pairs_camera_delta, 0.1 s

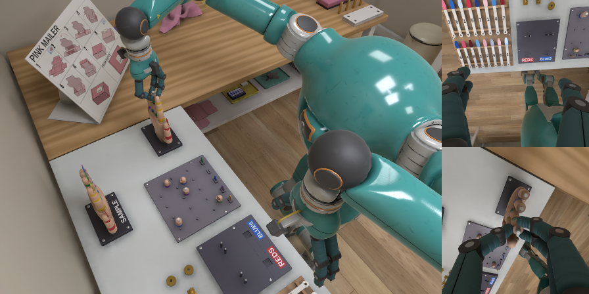R -197 -153 937, 2 54 84, 50 -73 46, 5, tips 0 -11 144, 12 10 146, -12 13 146. L 139 160 574, -1 62 79, -44 -71 55, 126, tips 0 75 145, 12 -74 147, -12 -74 147. Base. Camera 851, 1 -62 -79

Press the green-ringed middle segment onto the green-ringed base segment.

R: position x=+0 y=+2 z=+3 grip=-5 thumb thumb_x=+0 thumb_y=+24 thumb_z=-13 index index_x=+0 index_y=-19 index_z=-10 middle middle_x=+0 middle_y=-22 middle_z=-11 | L: position x=+0 y=+0 z=+0 | base forward=+0 left=+0 turn_left=+0.0
